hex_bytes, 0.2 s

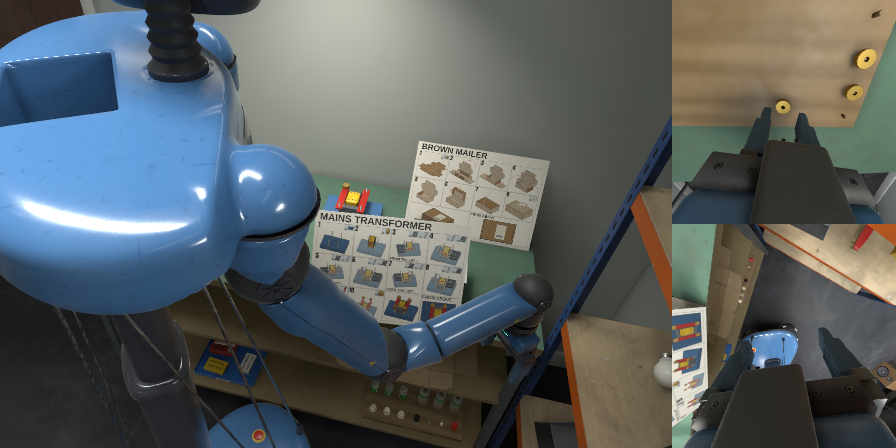R 408 909 607, 0 100 0, 38 0 -93, 94. L -338 1009 1223, 0 100 -1, 87 -1 -48, 36. Base. Camera 1936, 3 65 76, 100 -4 0

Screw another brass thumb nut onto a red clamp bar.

8008008008008008000007FC7F38C58008008009D6800800800
